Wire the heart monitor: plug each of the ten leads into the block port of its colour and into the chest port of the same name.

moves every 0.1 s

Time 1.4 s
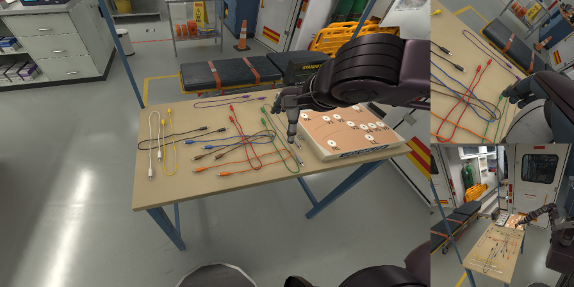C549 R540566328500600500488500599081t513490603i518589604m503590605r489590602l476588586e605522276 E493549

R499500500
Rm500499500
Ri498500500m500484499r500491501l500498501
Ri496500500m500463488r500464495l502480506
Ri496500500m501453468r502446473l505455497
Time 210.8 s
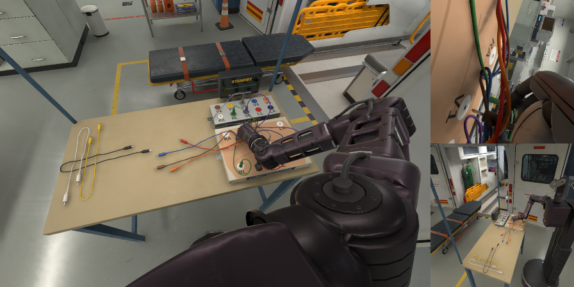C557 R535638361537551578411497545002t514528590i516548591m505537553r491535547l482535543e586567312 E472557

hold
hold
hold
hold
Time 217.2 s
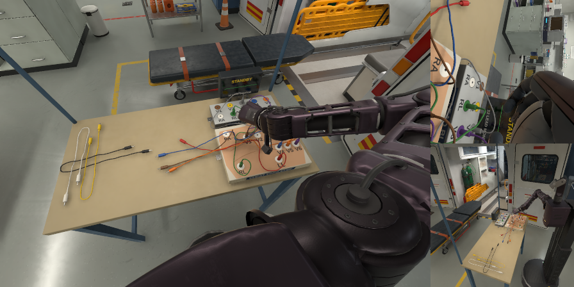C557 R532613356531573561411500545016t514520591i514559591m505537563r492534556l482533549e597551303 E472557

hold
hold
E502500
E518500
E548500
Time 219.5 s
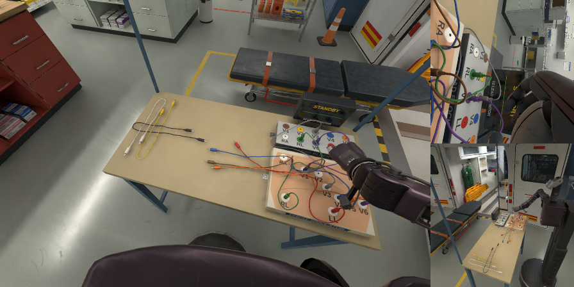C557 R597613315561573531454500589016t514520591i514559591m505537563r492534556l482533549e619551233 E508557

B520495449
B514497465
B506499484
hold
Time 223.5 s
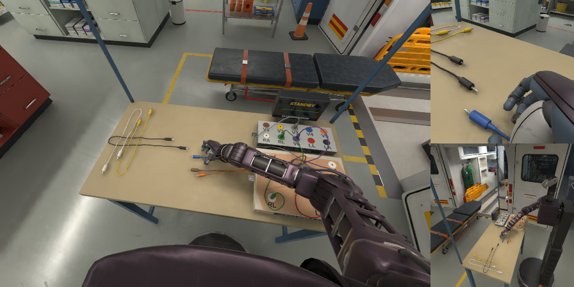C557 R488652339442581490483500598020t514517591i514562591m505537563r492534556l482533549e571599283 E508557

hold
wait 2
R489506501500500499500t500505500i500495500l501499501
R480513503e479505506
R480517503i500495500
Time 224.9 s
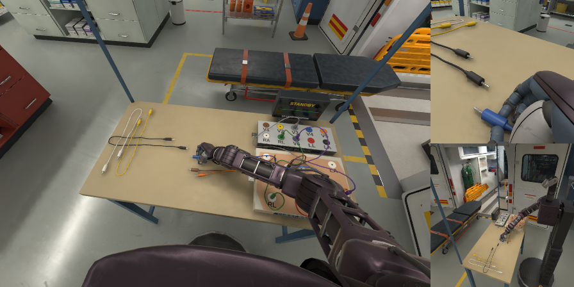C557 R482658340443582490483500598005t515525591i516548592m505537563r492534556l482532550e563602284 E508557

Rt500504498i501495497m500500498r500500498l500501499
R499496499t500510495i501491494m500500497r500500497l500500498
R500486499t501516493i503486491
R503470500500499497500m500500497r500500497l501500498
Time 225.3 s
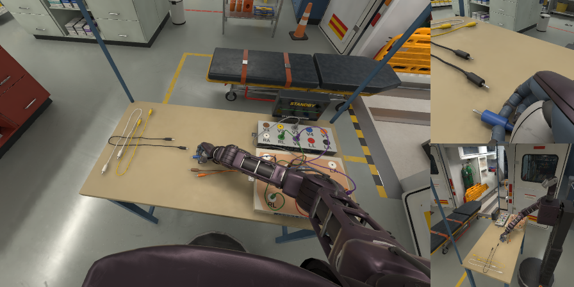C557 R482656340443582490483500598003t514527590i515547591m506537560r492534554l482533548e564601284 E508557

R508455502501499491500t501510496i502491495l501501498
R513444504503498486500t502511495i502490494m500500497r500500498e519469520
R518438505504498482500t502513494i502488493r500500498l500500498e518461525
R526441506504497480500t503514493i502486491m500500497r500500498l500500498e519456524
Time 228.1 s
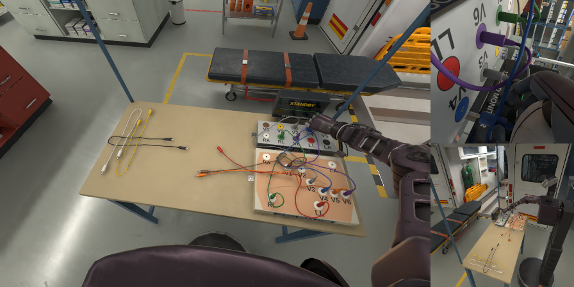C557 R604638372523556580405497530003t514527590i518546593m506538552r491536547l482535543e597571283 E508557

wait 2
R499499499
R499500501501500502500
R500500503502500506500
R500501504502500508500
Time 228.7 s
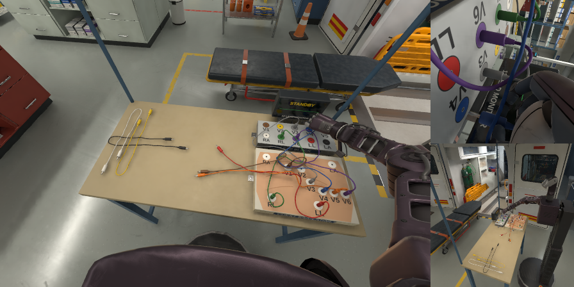C557 R604638373522556580405493530003t514527590i518546593m506538552r491536547l482535543e595573284 E508557

R500502503502500507500
R499503501501500504500
R499504500e478520506
R498504499e480518505
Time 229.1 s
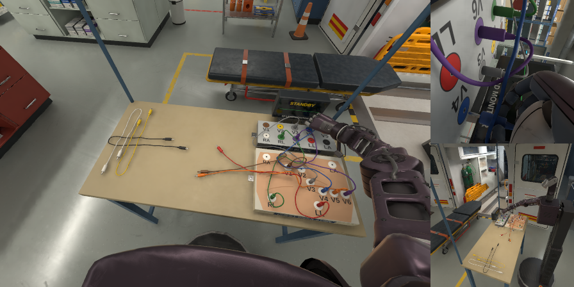C557 R604639374518556581406486530003t514527590i518546593m506538552r491536547l482535543e587580286 E508557

R497504498
R498503497e501502498
R498502495e514493494
R499502495t502512495i500489493e515492493
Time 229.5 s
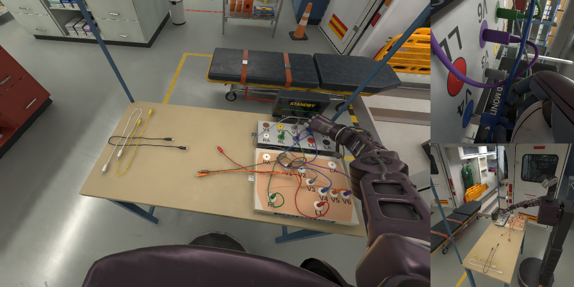C557 R604640373518556581406486530003t513527590i518547593m506538552r491536547l482535543e586582287 E508557

R499503496t502513494i500487491
R499503498500500500500t503515493i501486490
R498502499t504516492i503484489
Rt504518491i503483488
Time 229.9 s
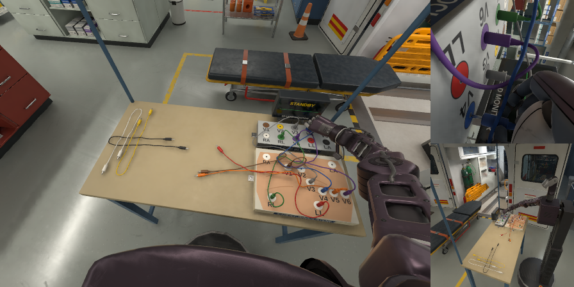C557 R604641373518556581406486531002t512527590i516547592m506538552r491536547l482535543e588582286 E508557

hold
hold
hold
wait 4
R499498500
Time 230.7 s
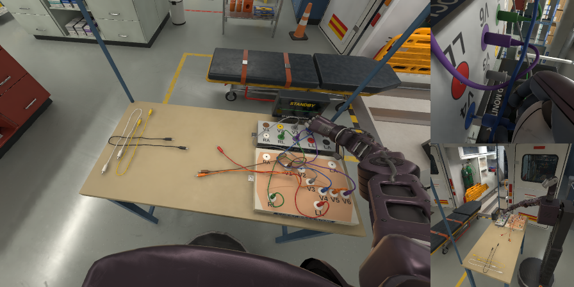C557 R604641373518556581406486531002t512528590i516547592m506538552r491536547l482535543e588581286 E508557

R500494501
R500493500
R499495498t504514494i503487492
R499499496t503509496i501491495
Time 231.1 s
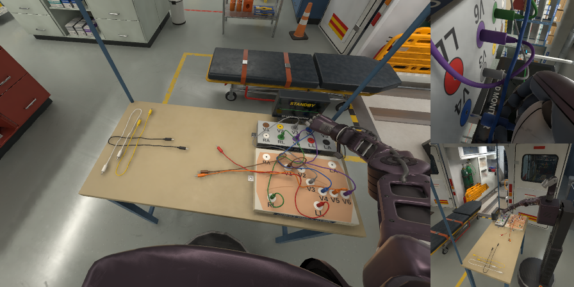C557 R604639373518556581406486531002t512527590i515546592m506538552r491536547l482535543e591579284 E508557

R499500497
R499502498
R498503499
R498505499
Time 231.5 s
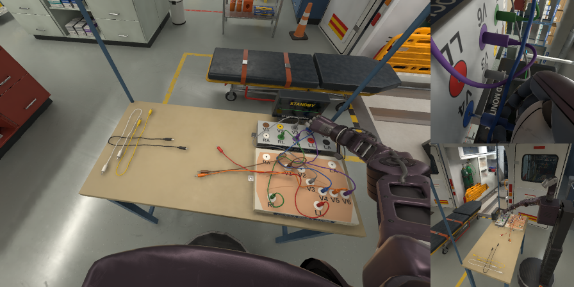C557 R604640372518556581406486531003t513527590i515547593m506538552r491536547l482535543e590580284 E508557

R498505499
hold
Ri502490494
Rt503512495i502488493
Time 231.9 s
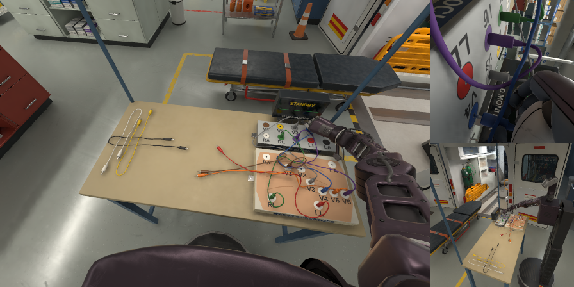C557 R604642372518556581406486530003t513527590i516547593m506538552r491536547l482535543e587582286 E508557

Rt503513494i502487492
Rt504515493i502485490
R499501499500500498500t504520488i503480485
R498501500500500495500t505522486i504479483
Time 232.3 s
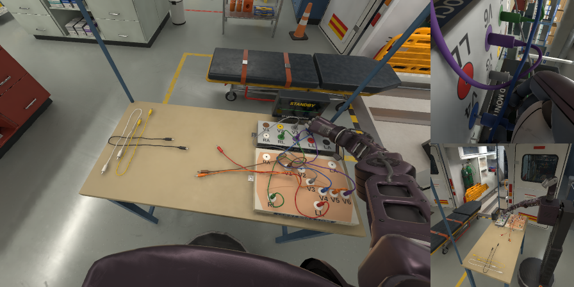C557 R604642372518556581406486530002t512527590i516546592m506538552r491536547l482535543e587582286 E508557

R497501499500500494500
R498502499
R499505499500500498500
R499508499t504520488i504480485
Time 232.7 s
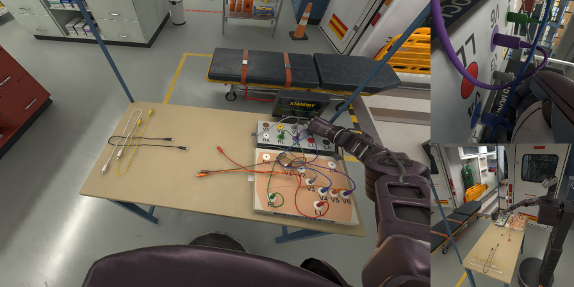C557 R604642373521555581405491530002t513528590i516546592m506538552r491536547l482535543e590580285 E508557

R499508498t505522486i505479483
R499508498
hold
R499505499
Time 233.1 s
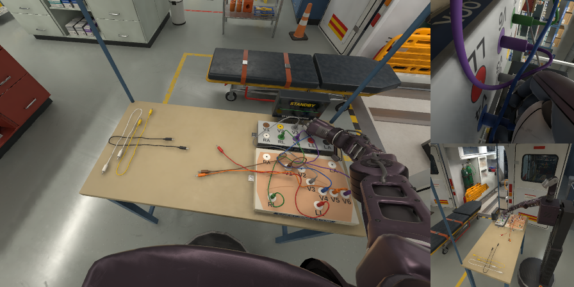C557 R604644372521554581405492530002t512528590i515547592m506538552r491536547l482535543e586584286 E508557

hold
hold
hold
R499504499
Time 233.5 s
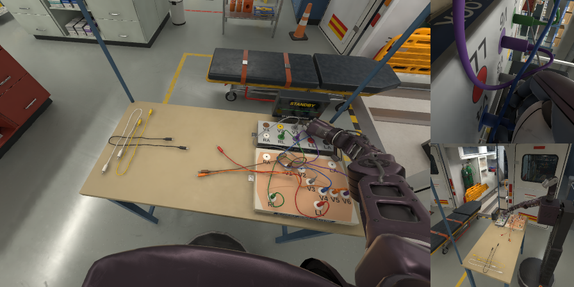C557 R604644372521554581405492531002t512528590i515547592m506538552r491536547l482535543e585585287 E508557

R499506499e498506500
R499508499e499507500
hold
hold
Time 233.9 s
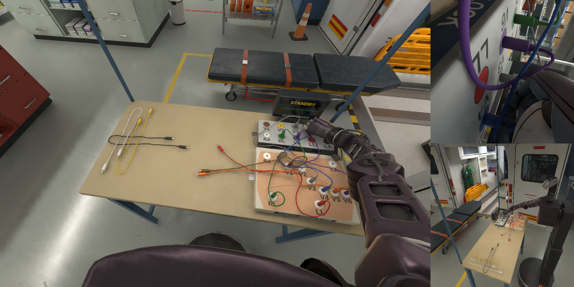C557 R604643373521554581405491531002t511528590i515547592m506538552r491536547l482535543e585585287 E508557

hold
R499504500496500501500t506521488i505479484
R499501500492500502500t505513494i503487491m500499503r500500501l500500501
R499501500490500503500t504498499i500504497m500498506r500498505l500499503
R500500499490500502500t502489501i498514499m500499506r501497506l501498506
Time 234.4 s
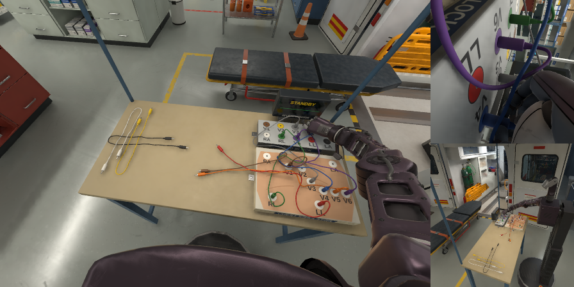C557 R604643372520561577405491531002t512528589i515548592m506537555r491535548l481535544e588581287 E508557

R498492497t502487501i498516499m500500505r500498506l500499504
R497481495497500501500t500487502r500500505
R496475492t501491500i500504500m500500504r500501504l500500501
R488467491497500501500r500500502l500500501e530458487
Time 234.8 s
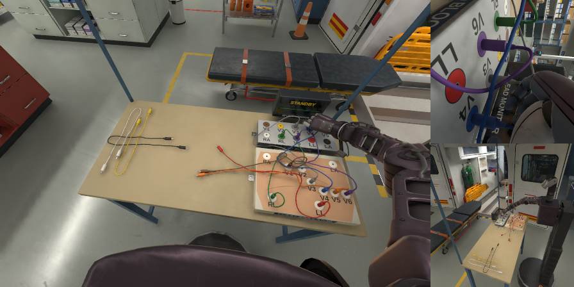C557 R603639370519566573406492532024t514514591i514563591m506537561r492534555l481534548e596571284 E508557

R476457490494499501500t500501500i500499501e528446486
R460450489490499501500t500504500l501499502e523441487
R446452487486498502500e511441495
R435458485482498503500t500502500e497441507
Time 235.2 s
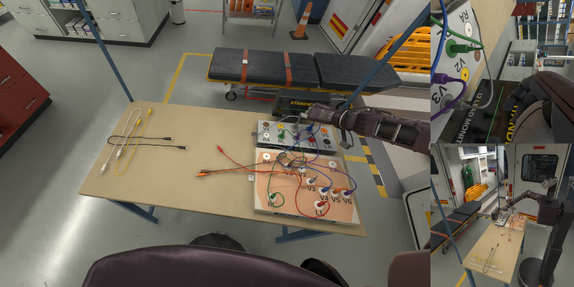C557 R590622367518574565405494532022t514515591i514562592m506536562r492533556l482533550e605550279 E508557

R431470481479498504500e484442517
R433482479478499504500r500500499e478455521
R437489480479499504500e477468520
R447493483482499503500e480480517
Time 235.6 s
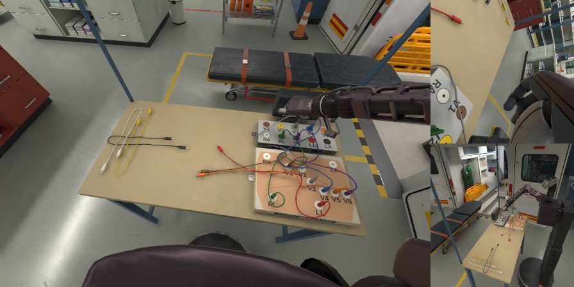C557 R565614358513589543405499532021t514516591i514562592m506536562r492533556l482533550e598532286 E508557

R462495487487499502500e484487513
R477497492492499501500e491494507
Re496498503
hold
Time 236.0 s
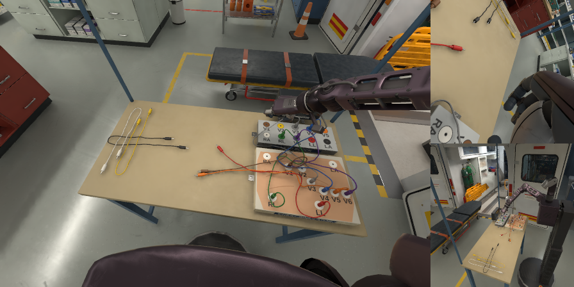C557 R555612355511594532405501531021t514516591i514562592m506536562r492533555l482533550e594528289 E508557

hold
hold
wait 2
R497500499
R492502500500502502500
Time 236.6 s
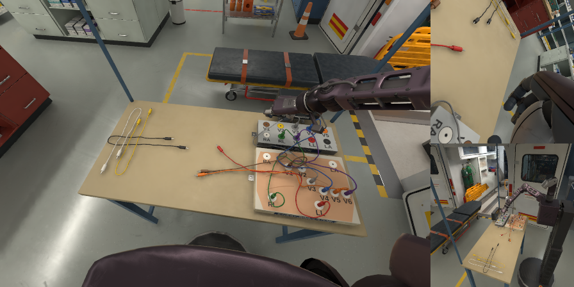C557 R555613355511594532405501530021t514516591i514562592m506536562r492533555l482533550e593528289 E508557

R481506503500506506500
R468511506501512511500
R456515507501517516500
R447518506500522521500
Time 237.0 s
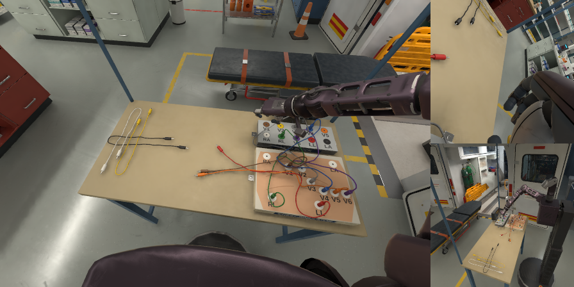C557 R544616357503595531410489543021t514516591i514562592m506536562r492533555l482533550e592534293 E508557

R440519503498528526500e493546511
R439519500495533530500e492552508
R442517497493538533500e488558506
R450516493490541534500e487562501
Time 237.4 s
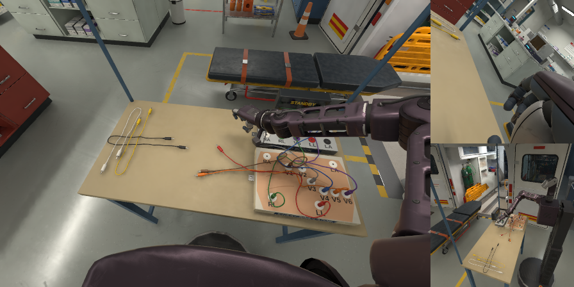C557 R521624357480594529445465576021t514516591i514562592m506536562r492533555l482533550e588552297 E508557

R461515489488544534500e487561495
R472516485486545532500e487560490
R483517482485544530500e486557486
R492518479485541525500e487551483
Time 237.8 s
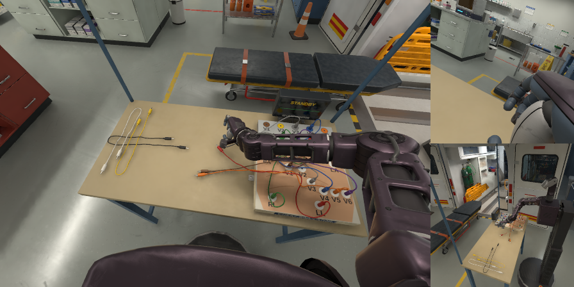C557 R509630353458585531513472595021t514516591i514562592m506536562r492533555l482533550e583575294 E508557

R499517478486537520500e488543482
R503515480487531515500e489534484
R504512483490524511500e492525487
R503508488493516506500e494517491
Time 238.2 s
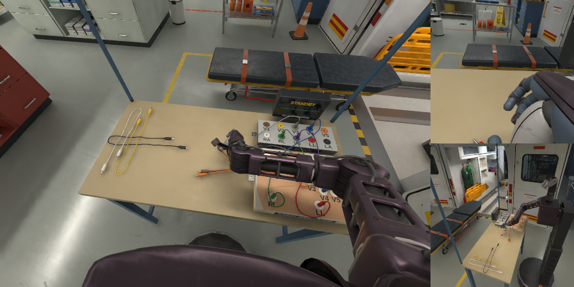C557 R509636345453581535556496583021t514516591i514562592m506536562r492533555l482533550e579589288 E508557

R501504493497508503500e497509495
hold
hold
R499502500500500499500
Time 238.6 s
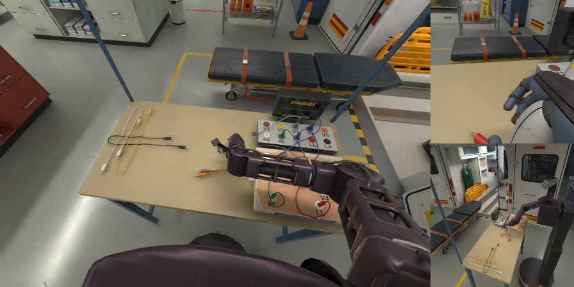C557 R510637344453581536562500579021t514516591i514562592m506536562r492533555l482533550e578591286 E508557

R499510500
R499520499
R499527499
R499529499
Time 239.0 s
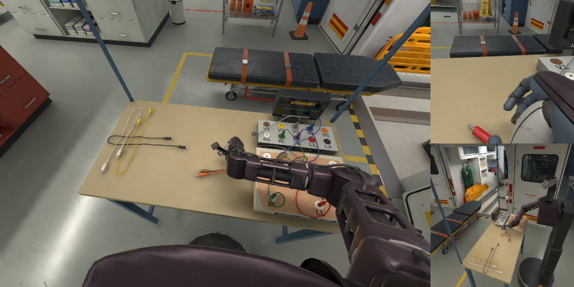C557 R510643344454581536562500579021t514516591i514562592m506536562r492533555l482533550e577594285 E508557

R499524499500500499500e494507497
R499517499
R499507500
hold
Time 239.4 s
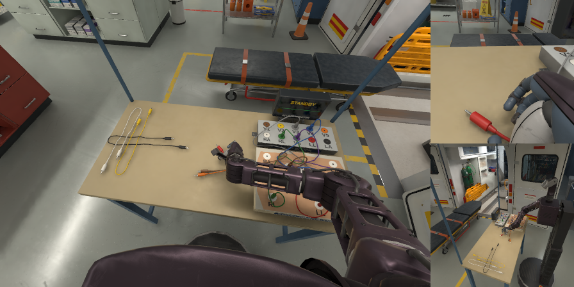C557 R510650344455581536562499579021t514516591i514562592m506536562r492533555l482533550e575596284 E508557

hold
R494507507t500505500i500495500
R490514514
R490517514500499500500i501495500
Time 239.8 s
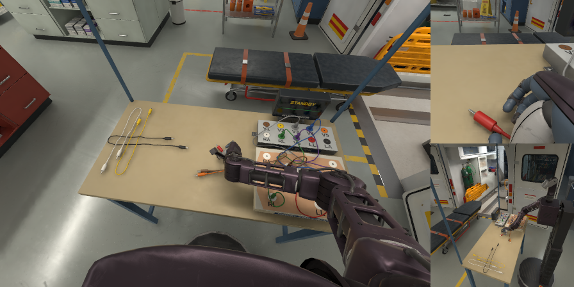C557 R508653346454581536562499579016t514519591i514559592m506536562r492533555l482533550e571597285 E508557

R494514508i501495500
R498508503t501502500i501495500
R499503500i500495500
Rt500503500i500495500
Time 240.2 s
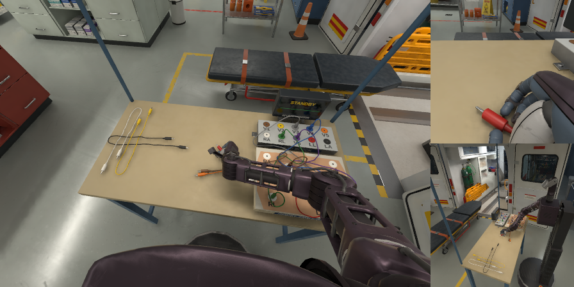C557 R507656349454581536561499579010t515522591i515553592m506536562r492533555l483533550e569599285 E508557

Rt500504500i501495500
Ri501495500
Rt500504500i501495500
Rt499500499i500498499
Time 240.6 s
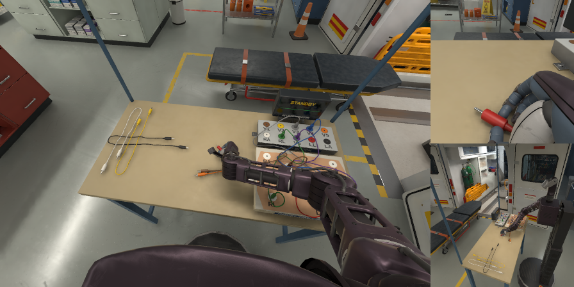C557 R507656349454581536561499579005t515525591i516548593m506536562r492533555l483533550e569599285 E508557

Rt500506497i501493496m500500499r500501499l500500499
Rt501512494i502488492m500500497r500500498l500500498
R499496500t502518491i504484489r500500497
R499486500m500500497l501500498
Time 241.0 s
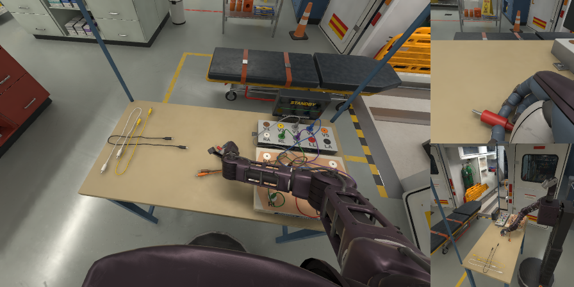C557 R507656348454581536561499579002t515527590i516547591m506537560r492534554l482533549e569598285 E508557

R503470500500499500500t501514493i502486491m500500497r500500498l501500498e514485507
R510455501499496499500t501509497i502490495r500500498e525474509
R517445501498493498500t501508497i502491495m500500497r500500498l500500498e533465509
R524440502498491497500t501510496i502489494r500500498l500500498e537459506
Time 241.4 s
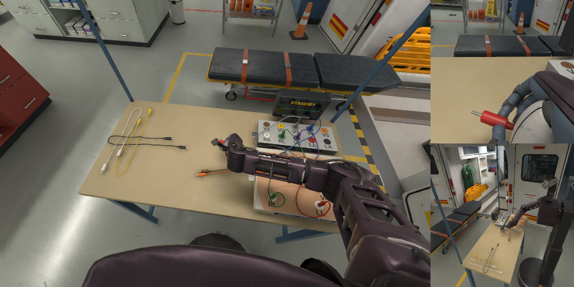C557 R511641349454582533557500582002t514527590i516547592m506537557r492533551l483533546e577590288 E508557

R533442503497490495500t502512495i502487492m500500497r500500498e541454502
R544448504496488493500t502514494i501486491r500500498l500501498e544450495
R555459505495487490500t502515493i503485490r500501498e544450487
R564468506495487488500t503517491i504483488m500501499e542453479
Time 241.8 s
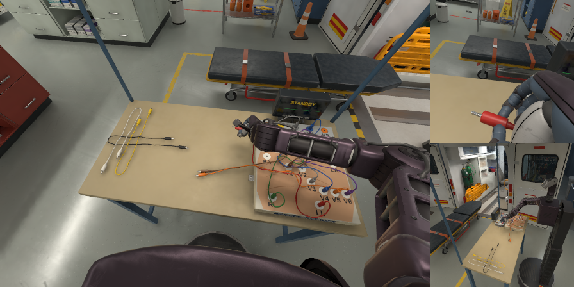C557 R527621350457587522545499589002t514528590i516547592m506537554r492534549l482534544e593572286 E508557

R570476506494487485500t502512495i502487492m500501499r500501499l500501499e535457477
R572481506493487480500t501507497i501491495m500501499r500501499e528459479
R571485506492486474500t502507497e518464486
R569489506492486467500t502509496i502490494l500501499e511471491
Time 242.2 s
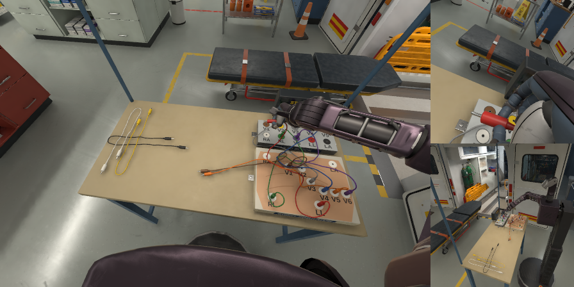C557 R551615352474596510530498595003t514527590i515547592m506538553r492535548l482534543e604556279 E508557

R566493506493486462500r499501499e504477498
R564497506493487457500t501511495i502489493
R561503505494488455500t502512495i501487492
R558510505495489454500t503514494i501486491r500501500
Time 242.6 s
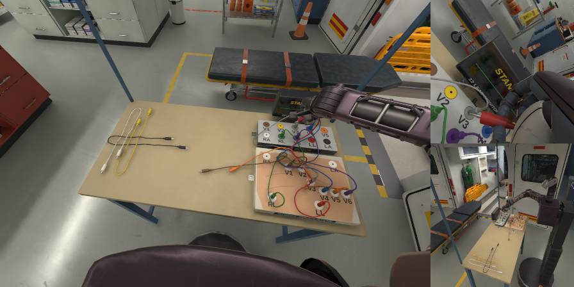C557 R582613354530595500509497600003t514527590i517546592m506538553r491536547l482535542e605549279 E508557

R551521504497491455500t503516492i502485489
R540534504499494458500t503517491i503484488e484521518
R529543503501495465500e480529520
R516545502502496476500
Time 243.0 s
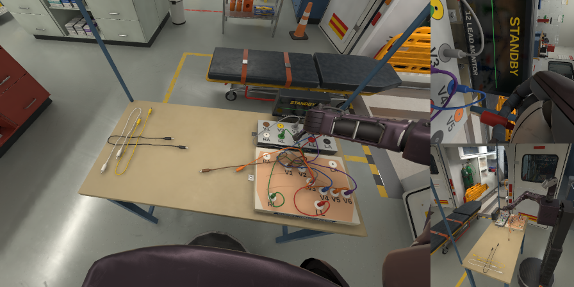C557 R602623356575566502499498600002t514527590i516546592m506538553r491536547l482535542e600556285 E508557

R507541500502497486500
R501533499
R498521499
Rt502512495i502487492
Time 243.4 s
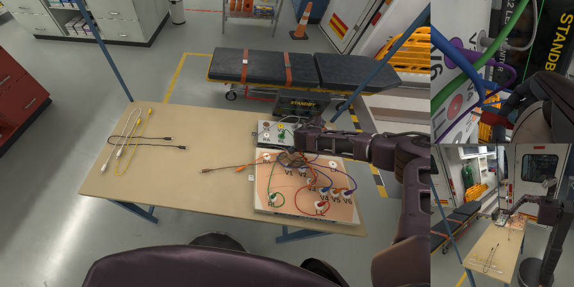C557 R604636356583556505496497600002t514527590i516546592m506538553r491536547l482535542e595566287 E508557

Rt501508497i501492495
hold
hold
R501500500499500501500i502491495
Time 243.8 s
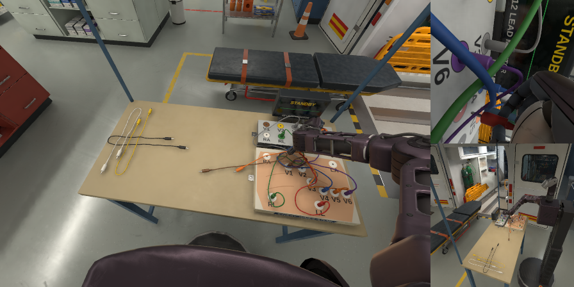C557 R604636357583556505496497600003t514527590i515547592m506538553r491536547l482535542e595566287 E508557

R502501501498500501500
R502503501
R499505500
R497505498
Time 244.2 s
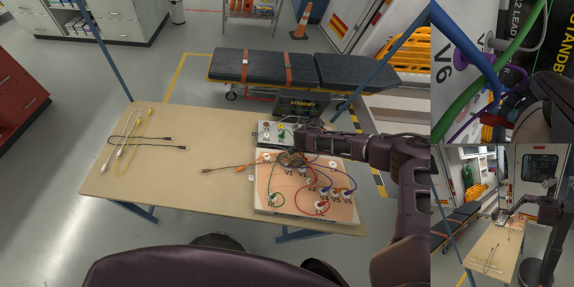C557 R605638357582557504496499600003t514527590i517547593m506538553r491536547l482535542e594567288 E508557

R495502497
hold
R497499499
hold
hold
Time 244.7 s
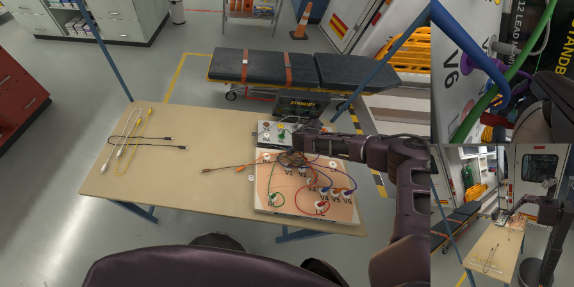C557 R604639357582557504496499600003t514527590i517547593m506538553r491536547l482535542e594567288 E508557

hold
R498500498503500500500
R498500498506500500500
R499503498
R499505498
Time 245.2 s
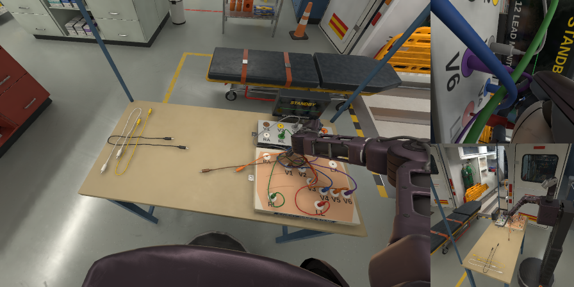C557 R604639356582557507496494600003t514527590i517547593m506538553r491536547l482535542e594568287 E508557

hold
R499502499500500499500
Rt503510496i501489493
Rt503511495i501488492
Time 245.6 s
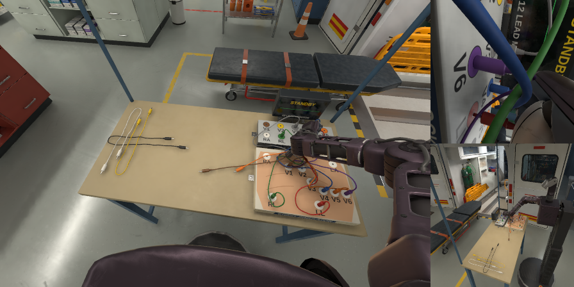C557 R604640356582557507496493600003t514527590i517547593m506538553r491536547l482535542e594569287 E508557

Rt504513494i502486491
R498501499500500499500t504518490i503482486
R498503499501500497500t504521488i504480484
R497505499501500496500e493505505
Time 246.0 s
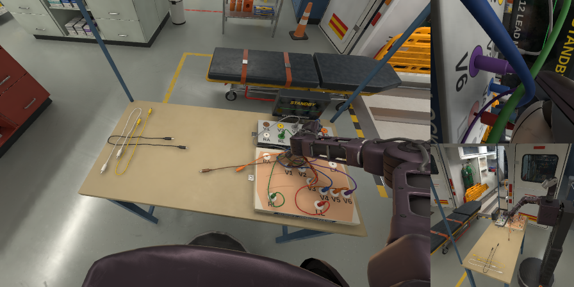C557 R604640356583556507496493600002t514527590i516546592m506538553r491536547l482535542e593570288 E508557

R498508499e493504505
R498511498e494506503
R499512498
R498512498
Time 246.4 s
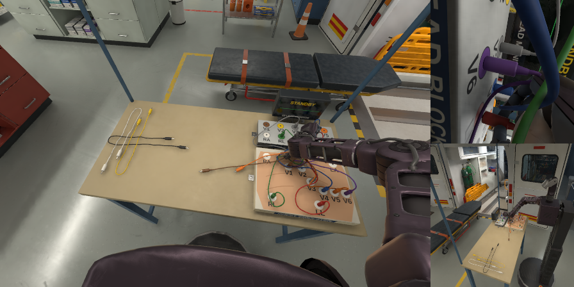C557 R604642357584554508497491600002t513528589i515546592m506538553r491536547l482535542e592571289 E508557

hold
hold
hold
hold
